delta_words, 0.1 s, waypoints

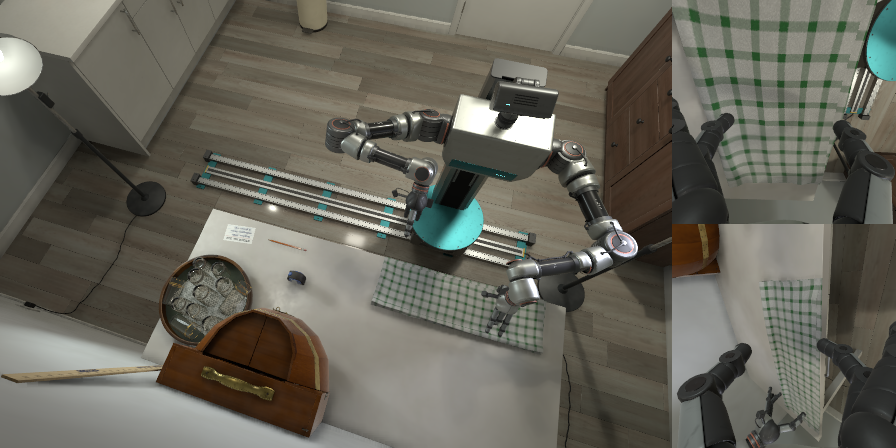R 236 1299 547, -22 71 -67, 25 71 66, 72, tips 0 -45 145, 23 103 129, 0 44 146, -23 103 129. L 565 1422 277, 0 100 0, 31 0 95, 110, tips 0 65 145, 23 -103 129, 0 -62 147, -23 -101 131. Base. Camera 2272, -3 92 40, 100 3 0

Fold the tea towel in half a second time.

R right 1 up 1 tipaway 0 open 1t500500500i500500500m500500500r500500500 L right 1 open 1t500500500i500501501m500500500r500498498 B499570499
